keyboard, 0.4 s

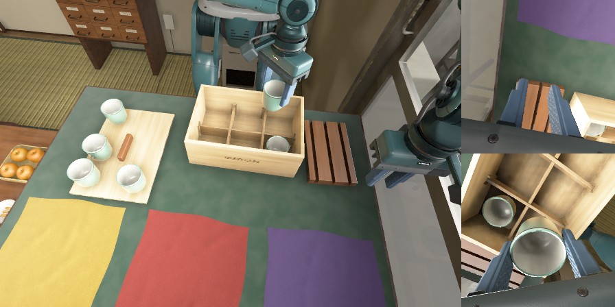R 114 423 430, -1 100 -1, -59 0 80, 58. L 294 419 200, 0 100 0, -99 0 13, 26. Base. Camera 1342, 2 85 52, 100 -2 0

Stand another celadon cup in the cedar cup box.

R> d28 f34 w7 x10
